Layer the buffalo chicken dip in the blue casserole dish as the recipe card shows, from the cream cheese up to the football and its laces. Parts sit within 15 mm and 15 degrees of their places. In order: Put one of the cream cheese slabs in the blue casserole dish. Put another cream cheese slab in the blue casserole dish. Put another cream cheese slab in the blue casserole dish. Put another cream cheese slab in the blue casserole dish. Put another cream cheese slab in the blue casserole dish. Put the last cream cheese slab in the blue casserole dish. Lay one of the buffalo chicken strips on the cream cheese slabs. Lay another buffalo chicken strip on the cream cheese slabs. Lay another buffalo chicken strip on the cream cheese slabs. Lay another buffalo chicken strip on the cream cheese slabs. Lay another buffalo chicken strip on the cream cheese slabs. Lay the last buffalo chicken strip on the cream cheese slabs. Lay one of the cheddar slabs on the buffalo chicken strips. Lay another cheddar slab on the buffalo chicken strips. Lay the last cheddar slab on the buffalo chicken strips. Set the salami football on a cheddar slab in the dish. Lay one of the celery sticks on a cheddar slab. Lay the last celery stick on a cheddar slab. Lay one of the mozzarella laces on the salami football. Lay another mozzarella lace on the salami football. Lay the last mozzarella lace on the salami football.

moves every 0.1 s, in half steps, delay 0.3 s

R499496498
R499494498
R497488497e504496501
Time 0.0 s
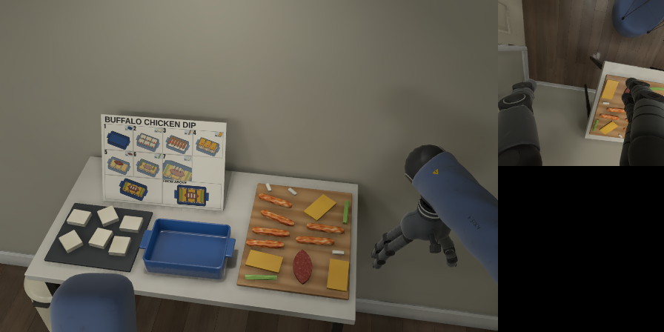C544 R598762439500600500400500507152t500408677i515590678m485590678e605657331

R496480499e503488503
R496472499e505480503
R499466498e506472501
R499458498e504464501
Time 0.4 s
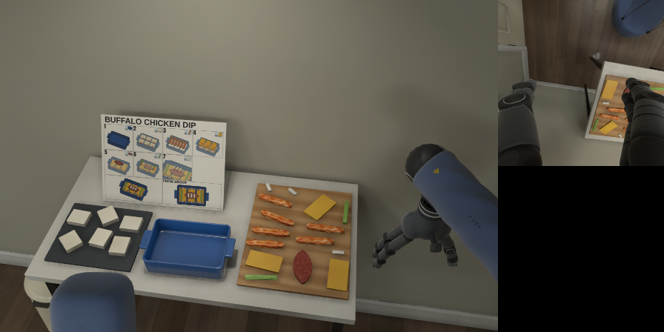C544 R598761439500600500400500507152t500408677i515590678m485590678e605656331

R497450497e502462500
R496444499e500460500
R498450500e501462502
R499454498e503462503
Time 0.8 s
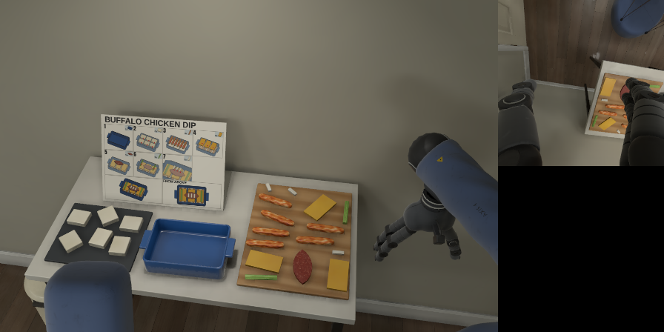C544 R598753439500600500400500507152t500408677i515590678m485590678e605649331

R497458497e504464501
R497456497e504464501
R497454497e504464501
R497456497e505464503
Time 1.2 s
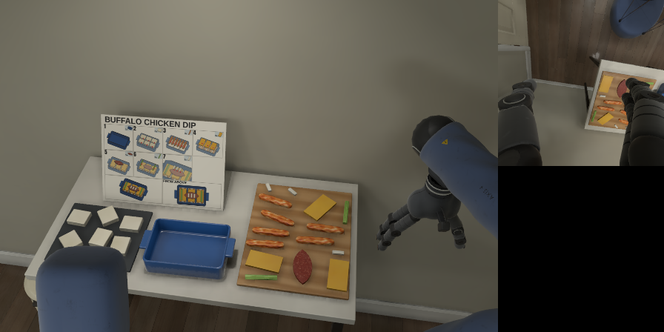C544 R598743440500600500400500507152t500408677i515590678m485590678e605639331

R497458497e505464503
R498456500e503462503
R498456500e503464503
R497456497e504464501
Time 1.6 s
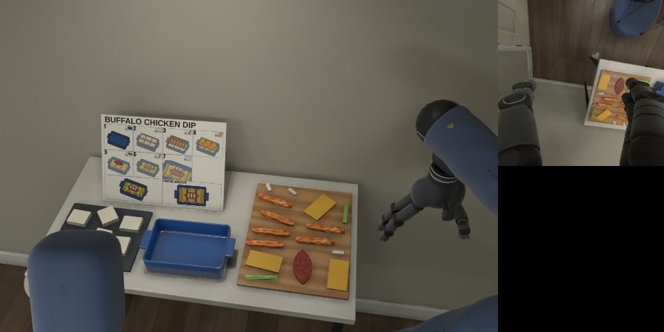C544 R598734439500600500400500507152t500408677i515590678m485590678e605630331

R497456497e504464501
R497458497e504466501
R497460497e506468501
R499454498e504464501
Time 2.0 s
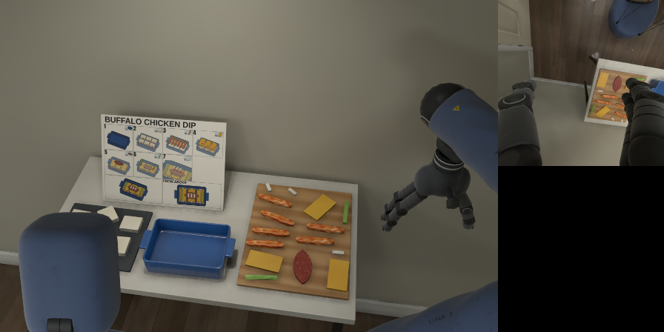C544 R598724440500600500400500507152t500408677i515590678m485590678e605621331

R499456498e503464503
R496458499e503466503
R496458499e503466503
R497458497e504466501
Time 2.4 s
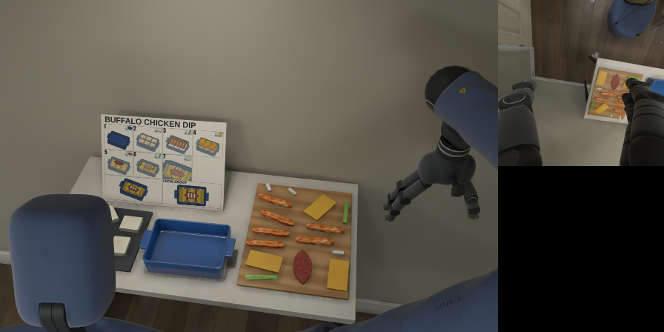C544 R598715440500600500400500507152t500408677i515590678m485590678e605612331

R497458497e506466501
R497456497e506464501
R497454497e504462501
R497456497e504464501
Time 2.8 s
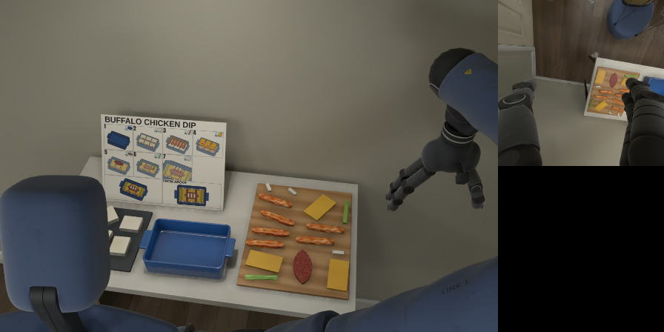C544 R598707440500600500400500507152t500408677i515590678m485590678e604603331

R497456497e503466503
R497458497e503466503
R497458497e503466503
R497462497e505468503
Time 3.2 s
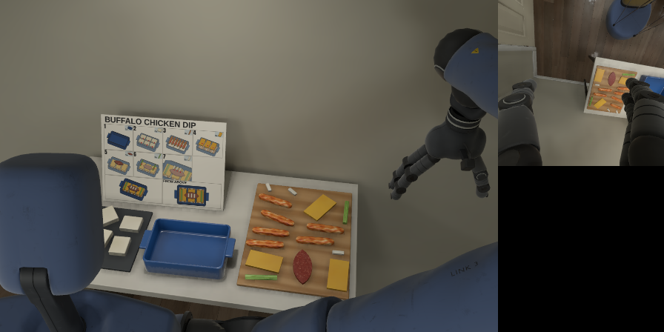C544 R598698439500600500400500507152t500408677i515590678m485590678e605594331

R496468499e509470504
R499476498e509478504
R499484498e506490501
hold
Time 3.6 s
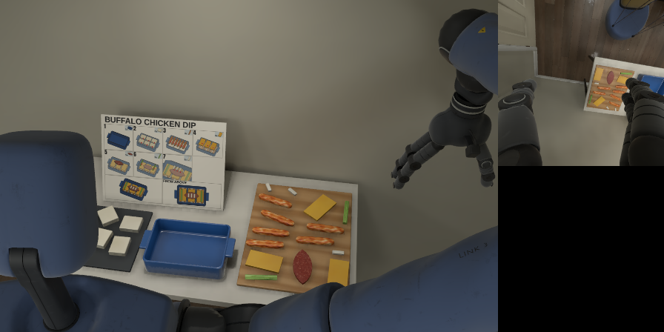C544 R598690439500600500400500507152t500408677i515590678m485590678e605585331

hold
B500500502
B500500511
B500500526
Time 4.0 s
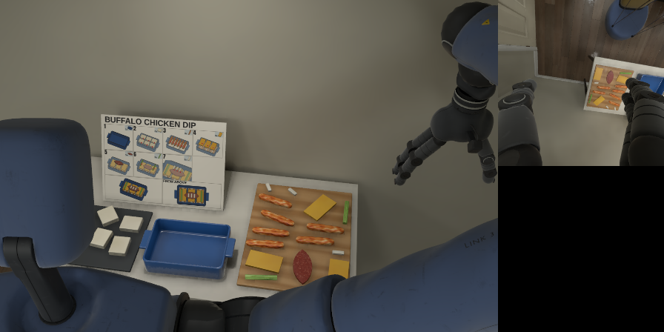C544 R598688440500600500400500507152t500408677i515590678m485590678e605582331

B500500541
B500500554
B500500562
B500500565
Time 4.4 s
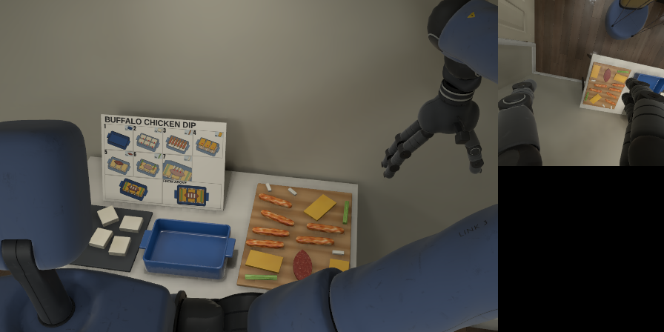C544 R591688448500600500400500502152t500408677i515590678m485590678e605582338

R497494495 B500500562
B500500554
B500500541
B500500525
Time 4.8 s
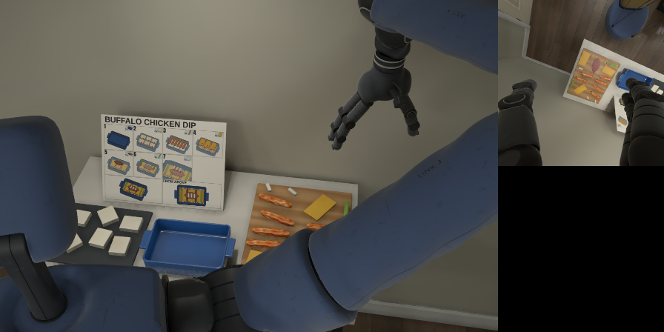C544 R564688476500600500401500483152t500408677i515590678m485590678e599582368

hold
hold
hold
hold
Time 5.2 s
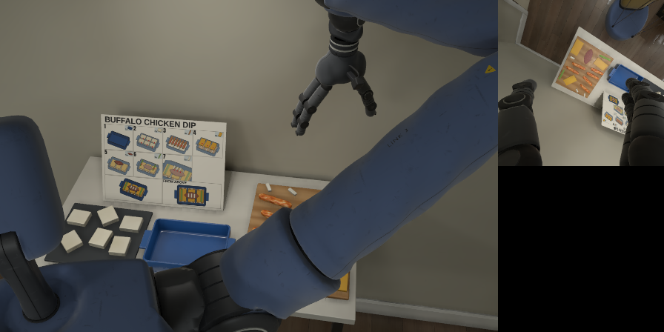C544 R547687488501600500404501473152t500408677i515590678m485590678e592581387

hold
Rt500507500i500494500m500494500 B500500500
Rt500512500i500488500m500488500e494492499
Rt500511500i500489500m500489500
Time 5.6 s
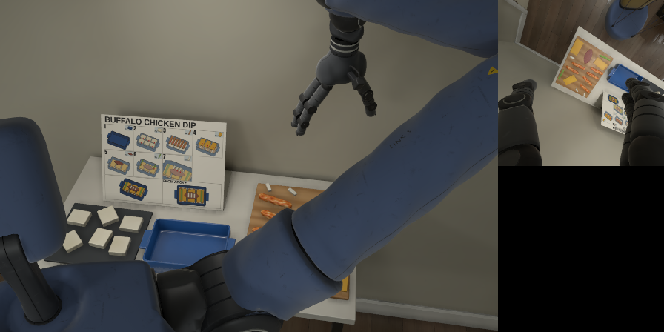C544 R548687488500600500404500473152t500408677i515590678m485590678e592582388

Rt500509499i500490499m500490499e496496499
Rt500507499i500489499m500489499
Rt500506500i500489500m500489500
Rt500506500i500488500m500488500
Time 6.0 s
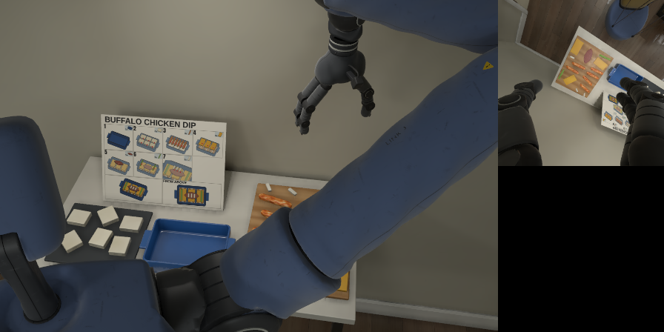C544 R547687488500600500404500473136t500420677i515579679m485579679e590580388

Rt500507500i500487500m500487500
Rt500508500i500488500m500488500
Rt500508500i500488500m500488500
Rt500508500i500490500m500490500
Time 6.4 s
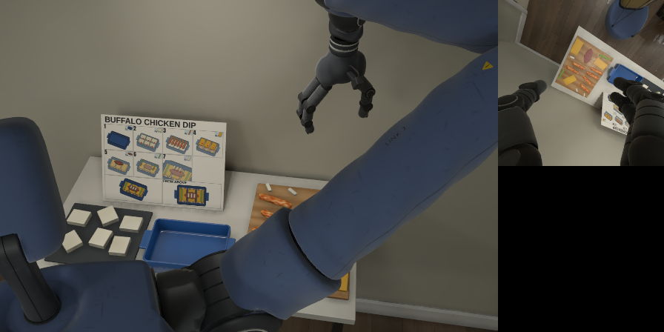C544 R548687488500600500404500473115t500428677i515565678m485565678e590579387

Rt500509500i500495500m500495500
Rt500509500i500496500m500496500
Rt500510500
Rt500499500
